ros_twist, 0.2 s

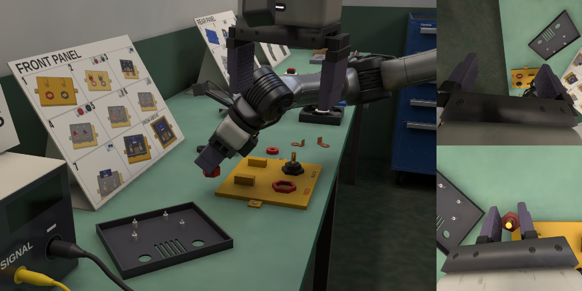R 659 -219 74, 62 -9 -78, -15 -99 0, 29. L 547 114 294, 1 -5 -100, 87 -49 4, 94. Camera 585 619 410, 6 -94 -34, -100 -7 0

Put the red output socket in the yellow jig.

right_twist: {linear: {x: -0.170, y: -0.022, z: 0.046}, angular: {x: 0.00, y: 0.03, z: -0.15}}
right_gripper: {position: 0.020}
left_twist: {linear: {x: 0.000, y: 0.000, z: 0.000}, angular: {x: 0.00, y: 0.00, z: 0.00}}
left_gripper: {position: 0.094}
